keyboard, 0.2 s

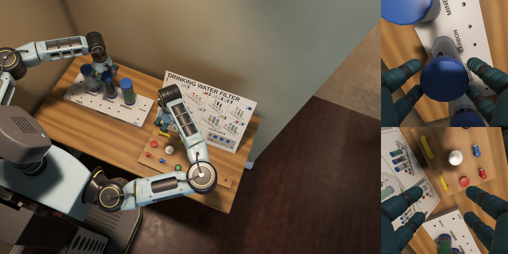R -5 1083 511, 0 100 0, -72 0 -70, 50, tips 19 -33 131, 19 33 131, -19 33 131, -19 -33 131. L -301 1129 758, 0 100 0, -68 0 -74, 52, tips 21 34 130, 19 -35 131, -19 -34 131, -19 35 131. Base. Camera 1322, 7 91 42, 100 -8 0

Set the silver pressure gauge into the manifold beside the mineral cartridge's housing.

R> d7 f44 s19 q4 x1 L> r12 z4 thumb -1 -1 0 middle 0 2 0 ring 0 -2 1
